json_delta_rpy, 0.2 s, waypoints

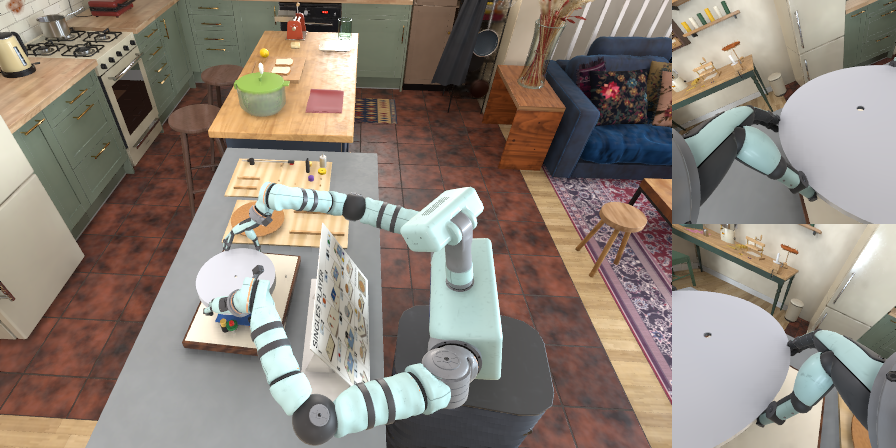R 702 -72 191, -7 41 -91, 100 9 -3, 81, tips 6 -10 101, 20 92 103, 6 90 105. L 662 130 190, 8 -41 -91, -96 -26 4, 81, tips 12 11 103, 20 -91 103, 5 -89 105. Base. Camera 271 709 1089, 14 -72 -68, -98 -19 1

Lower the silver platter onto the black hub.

{"right": {"position": {"x": -6.9, "y": 9.2, "z": -3.6}, "rotation": {"roll": 0.5, "pitch": -0.1, "yaw": 1.7}, "grip": 0.91, "thumb": {"thumb_x": 11.1, "thumb_y": 3.8, "thumb_z": 1.2}, "index": {"index_x": 10.8, "index_y": -11.1, "index_z": 2.0}, "middle": {"middle_x": 0.0, "middle_y": -0.4, "middle_z": 0.4}}, "left": {"position": {"x": -2.5, "y": -8.0, "z": -3.6}, "rotation": {"roll": -0.7, "pitch": -0.4, "yaw": 0.0}, "grip": 0.92, "thumb": {"thumb_x": 21.1, "thumb_y": -26.0, "thumb_z": 2.0}, "index": {"index_x": 4.6, "index_y": 17.3, "index_z": 4.1}, "middle": {"middle_x": 0.1, "middle_y": 0.0, "middle_z": 0.0}}, "base": {"forward": -0.1, "left": 0.1, "turn_left": 0.0}}
